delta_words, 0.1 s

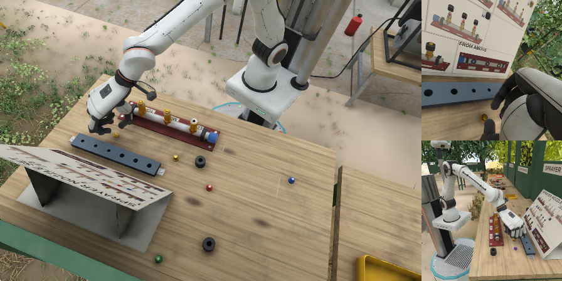R -265 729 507, 0 100 0, -87 0 -50, 11, tips 25 44 155, 25 90 156, 9 62 106, -14 57 94, -31 56 85. Camera 767, 8 83 55, 100 -9 0

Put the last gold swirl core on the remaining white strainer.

R left 3 down 14 near 3 close 1t500500499i500499500m500500500r500500500l500500500
